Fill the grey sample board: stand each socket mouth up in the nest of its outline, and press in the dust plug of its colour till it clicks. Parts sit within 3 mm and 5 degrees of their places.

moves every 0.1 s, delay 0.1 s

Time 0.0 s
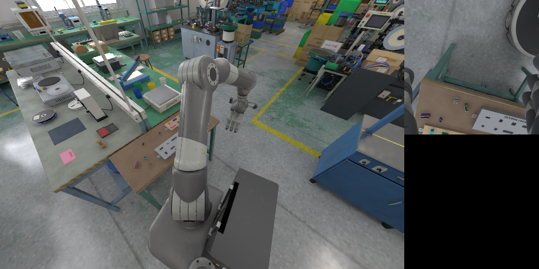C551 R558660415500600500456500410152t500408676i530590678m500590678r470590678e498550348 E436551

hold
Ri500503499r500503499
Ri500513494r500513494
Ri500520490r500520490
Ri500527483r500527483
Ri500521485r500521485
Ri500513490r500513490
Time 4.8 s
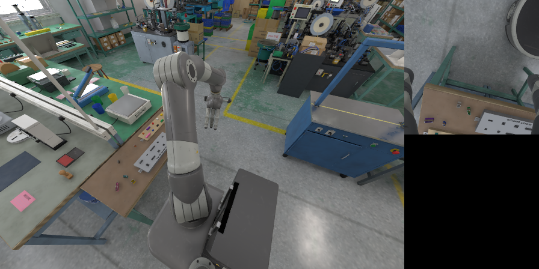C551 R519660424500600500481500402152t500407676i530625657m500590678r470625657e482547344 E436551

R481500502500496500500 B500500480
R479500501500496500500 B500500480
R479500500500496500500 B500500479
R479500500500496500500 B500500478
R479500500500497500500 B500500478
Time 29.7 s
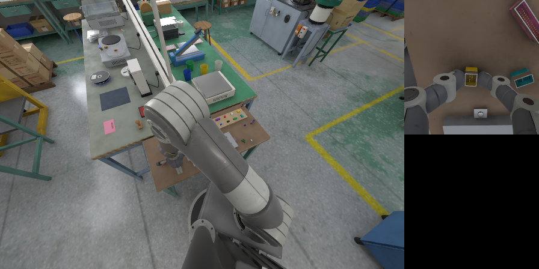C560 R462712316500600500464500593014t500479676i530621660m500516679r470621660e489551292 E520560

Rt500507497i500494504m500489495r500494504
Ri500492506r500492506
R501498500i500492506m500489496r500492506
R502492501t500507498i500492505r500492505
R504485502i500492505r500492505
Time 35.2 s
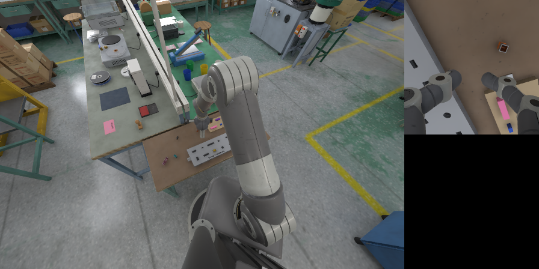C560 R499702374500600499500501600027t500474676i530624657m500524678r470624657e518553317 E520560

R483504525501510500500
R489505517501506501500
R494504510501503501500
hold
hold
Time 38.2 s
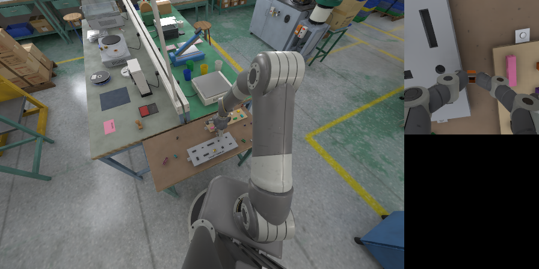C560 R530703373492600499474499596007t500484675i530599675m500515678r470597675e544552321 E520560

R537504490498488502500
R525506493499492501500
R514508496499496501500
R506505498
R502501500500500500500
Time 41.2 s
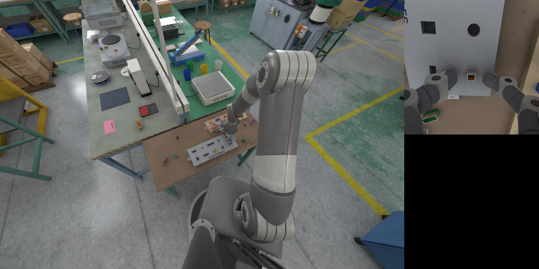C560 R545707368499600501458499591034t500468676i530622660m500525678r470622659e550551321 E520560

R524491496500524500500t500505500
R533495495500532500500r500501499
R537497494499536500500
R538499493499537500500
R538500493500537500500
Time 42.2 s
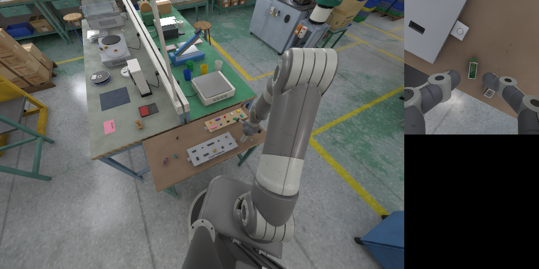C560 R576704363500600500560500580029t500473676i530625657m500525678r470624657e557548318 E520560

hold
R500500500
hold
R500501500t500505500m500496500
R500510500t500506500m500495500
R500520500499499500500t500506500m500495500
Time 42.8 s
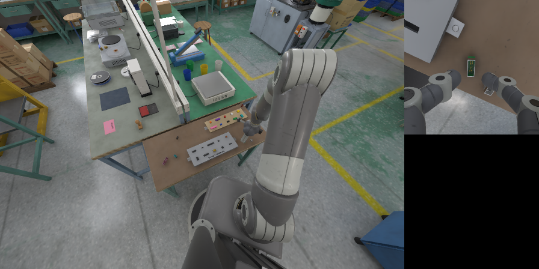C560 R577705363500600501562500578025t500475676i530625657m500523678r470624657e558549318 E520560

R500521500t500506500m500495500
R500515500t500506500m500495500
R500507500t500506500m500495500
R500502500t500506500m500495500
Rt500501500m500499500
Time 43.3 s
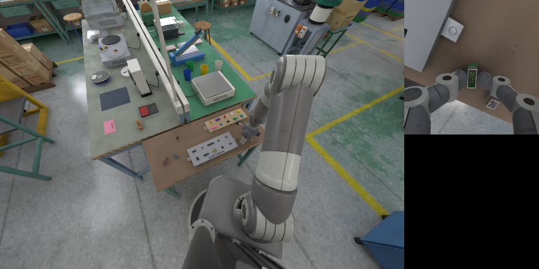C560 R577713363500600500561501579010t500483676i530625657m500516678r470624657e559555323 E520560

Rt500503498i500498501m500495498r500499501
Rt500506497i500493506m500490496r500495504
Rt500508497i500493506m500488495r500493506
Rt500507497i500492506r500492506
Rt500507497i500492506m500488495r500492506
R500499500i500492505r500492506
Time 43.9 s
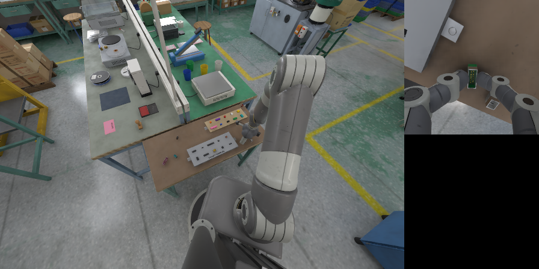C560 R577713363500600500561500579008t500484676i530617663m500515678r470618662e559555323 E520560

R498492501i500492505r500492505
R494485502500498500500i500492505r500492505
R481483501501494500500i500492505r500492505
R467485498501490500500i500492505r500492505
R456489494500485500500i500492504r500492504
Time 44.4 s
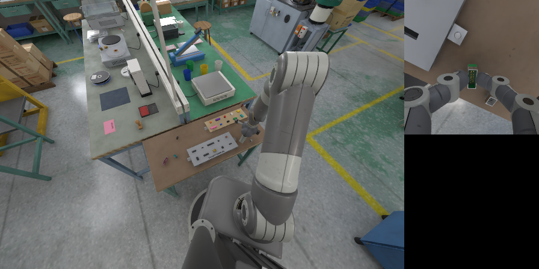C560 R573708363500600500558500581008t500484675i530605671m500515678r470606670e556551320 E520560

R450492491500482501500i500492504r500492504
R447494489500481501500
R447495487500481501500
R447497486500482502500
R448498486500481502500
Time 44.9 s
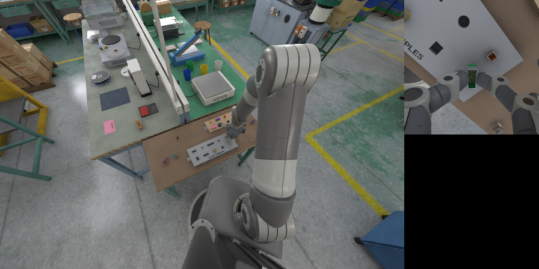C560 R549703359499600501532500595008t500484675i530595676m500515678r470596676e544545315 E520560

R448498485500481502500
R447499484500481502500
R447501484499481502500
R448501485499481501500
R449502485500481501500
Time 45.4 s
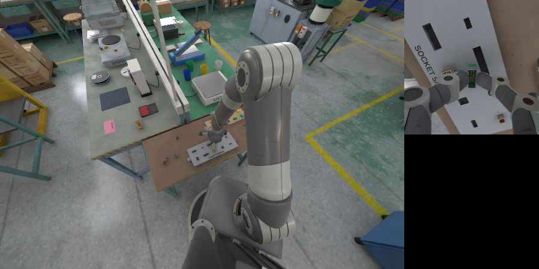C560 R516703350495600500492500600008t500484675i530595676m500515678r470595676e532543311 E520560

R449503484500482502500
R456504486499484502500
R464505489499487501500
R476507493500491501500
R487508496500495501500
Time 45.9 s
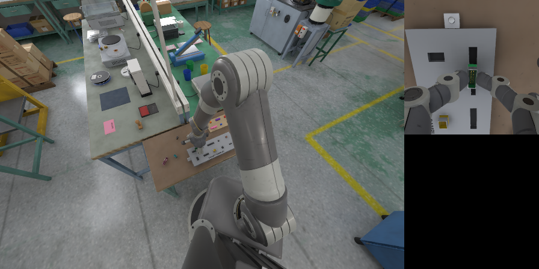C560 R491704342494600497461501592008t500484675i530595676m500515678r470595676e519546310 E520560

R495505498
hold
hold
hold
R501501500
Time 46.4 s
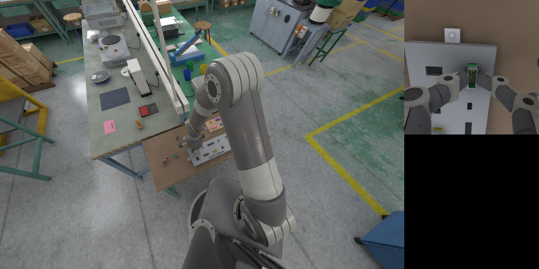C560 R488707341494600497457500590008t500484675i530595676m500515678r470595676e517548311 E520560

R501503500
R501504500
R501504501
R500503500502500496500
R498501499504500493500
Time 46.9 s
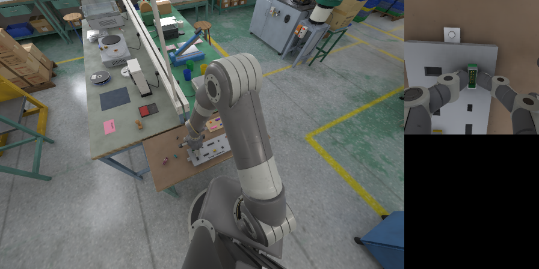C560 R488708341494600496457500590007t500484675i530595676m500515678r470595676e517549312 E520560

R498501499
hold
hold
hold
Rt500505499m500491497
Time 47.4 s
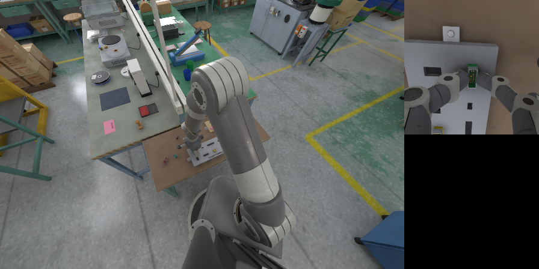C560 R487709341500600500457500590007t500485675i530595676m500515678r470595676e510549308 E520560

R500501500t500502500m500497499
Rt500499500m500501500
Rt500498500m500502500
Rt500496500m500503500
Rt500495500m500504500
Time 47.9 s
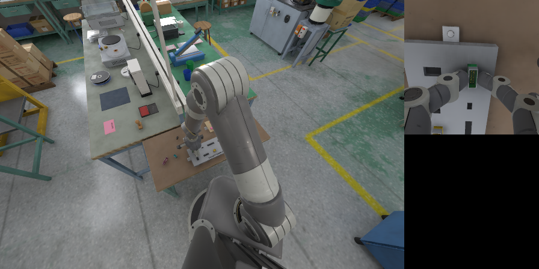C560 R487708341500600500457500590010t500484675i530595676m500517678r470595676e510549308 E520560

Rt500485500i500515492m500513500r500514492
Rt500480500i500520489m500517500r500520489
Rt500480500i500519488m500517500r500520488
Rt500485500i500515489m500513500r500515489
R500499500t500490500i500511491r500510492
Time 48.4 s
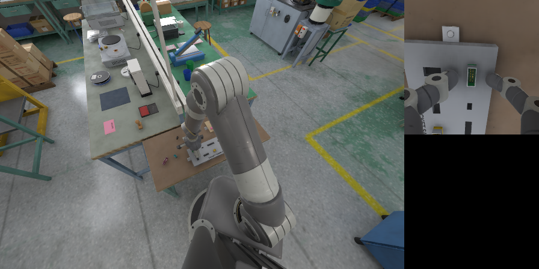C560 R487709341500600500457500590042t500467675i530613667m500532677r470614666e510549308 E520560

R499492500t500501500m500497500r500507494
R495485498500498499500t500515498i500499501m500477495r500498501
R482486494500493499500t500527493i500493506m500462487r500494505
R467491492500488500500t500503501i500502498m500501501r500503497
R455496490500483500500
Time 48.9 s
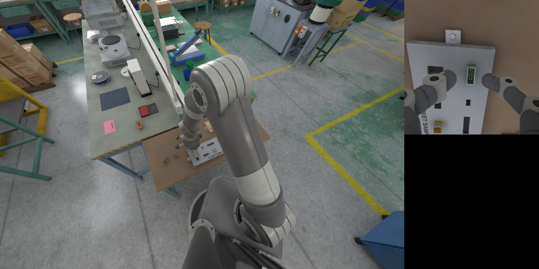C560 R485705340500600500455500589033t500467674i530621660m500524675r470619662e509546304 E520560

R451498488500481500500m500519507r500510491
R455500488500482500500r500505496
R462501490500485500500r500505496e481508493
R473503494500490500500
R483503496500493501500
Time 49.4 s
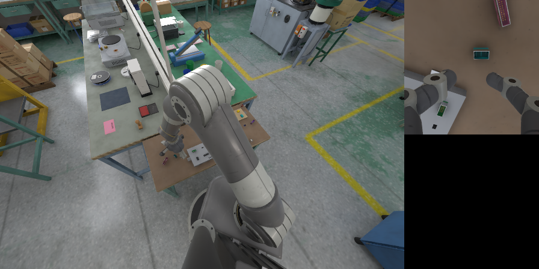C560 R460703334501600500427500569040t500467676i530624657m500531678r470623658e499550300 E520560

R492502498
R498500500
hold
hold
R500510500500502500500t500504500m500496500
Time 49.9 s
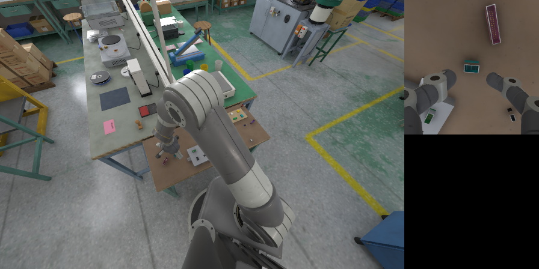C560 R455704333500600500423500564041t500467676i530624657m500531678r470623658e497551300 E520560

R500520500500503500500t500505500m500495500
R500521500m500495500
R500516500t500505500m500495500
R501508499t500505500m500495500
R500502500t500505500m500495500
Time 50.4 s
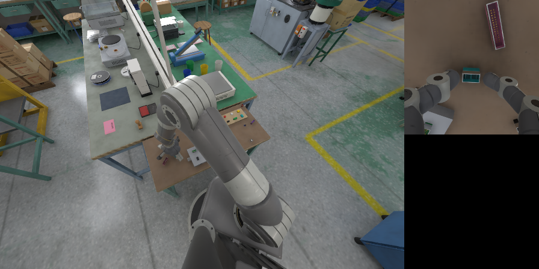C560 R455711333500600500425500566032t500471676i530624657m500526678r470623658e493557302 E520560

Rt500505500m500495500
Rt500505500m500495500
Rt500501500m500497499r500501499
Rt500504498i500497503m500493497r500499501
Rt500506497i500494505m500488495r500494505
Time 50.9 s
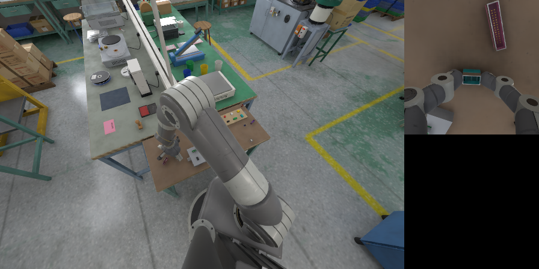C560 R455713333500600500425500566022t500476676i530624657m500521678r470623659e493557303 E520560

Rt500507497i500493506r500491507
R500499500t500508497i500492506r500491507
R501492500i500492506r500492506
R504485499500501500500t500507498i500492505m500489496r500492505
R516483498499505501500i500492505r500493505
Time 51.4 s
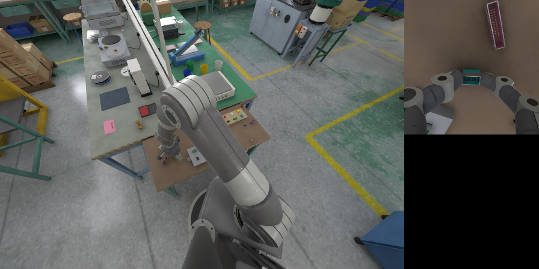C560 R455711333500600500425500566020t500477675i530615665m500520678r470613667e493556302 E520560

R529486496498509502500i500492505r500494504
R540490496498512502500i500492505r500495503
R546493495497513503500i500492505r500499500
R549496495497514504500i500491504r500499500
R549499495497514503500i500492504r500498501
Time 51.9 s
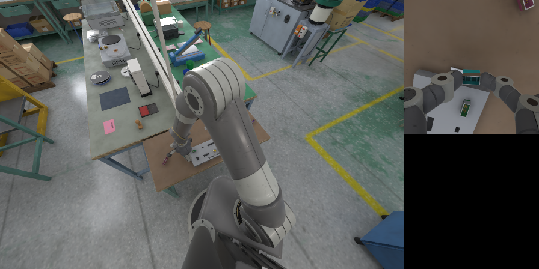C560 R475704330495600497440499580020t500477675i530601673m500520678r470604672e507547303 E520560

R543501494497513503500r500495502
R535502496498511503500
R524505498498507502500r500496502
R513507498r500495502
R505505499499501500500
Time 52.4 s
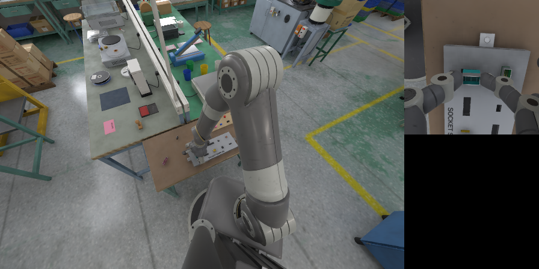C560 R493706328489599495456500590020t500477675i530595676m500520678r470598675e524544309 E520560

hold
hold
R500501500
R499502500501499500500
R500503500
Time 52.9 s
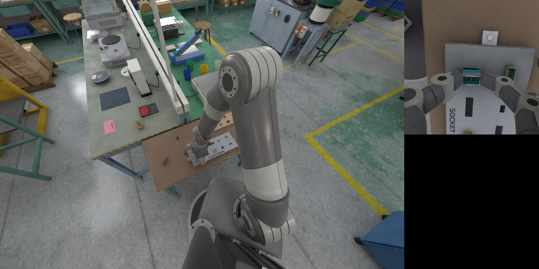C560 R494707328489599495456500590020t500477675i530595676m500520678r470595676e525545311 E520560

R502504500500500499500
R500503499502500495500
R497502498504500491500
R496502498505500491500
R498501499503500495500
